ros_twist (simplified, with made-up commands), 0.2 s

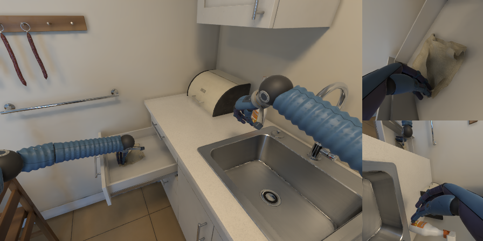R 909 -206 1087, 47 -24 -85, 45 89 0, 18, tips 15 25 144, 23 58 142, 6 58 142, -11 58 138. L 884 475 646, -20 12 -97, -66 -75 4, 0, tips 14 -38 143, 23 -47 142, 6 -45 142, -10 -42 137. Camera 241 -167 1457, 80 31 -51, 36 -93 0

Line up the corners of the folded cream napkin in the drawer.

right_twist: {linear: {x: 0.000, y: 0.000, z: 0.000}, angular: {x: 0.00, y: 0.00, z: 0.00}}
right_gripper: {position: 0.018}
right_thumb: {thumb_x: 0.000, thumb_y: 0.000, thumb_z: 0.000}
right_index: {index_x: 0.000, index_y: 0.000, index_z: 0.000}
right_middle: {middle_x: 0.000, middle_y: 0.000, middle_z: 0.000}
right_ring: {ring_x: 0.000, ring_y: 0.000, ring_z: 0.000}
left_twist: {linear: {x: -0.001, y: 0.001, z: -0.007}, angular: {x: 0.00, y: 0.00, z: 0.00}}
left_gripper: {position: 0.000}
left_thumb: {thumb_x: 0.000, thumb_y: 0.000, thumb_z: 0.000}
left_index: {index_x: 0.000, index_y: 0.000, index_z: 0.000}
left_middle: {middle_x: 0.000, middle_y: 0.000, middle_z: 0.000}
left_ring: {ring_x: 0.000, ring_y: 0.000, ring_z: 0.000}
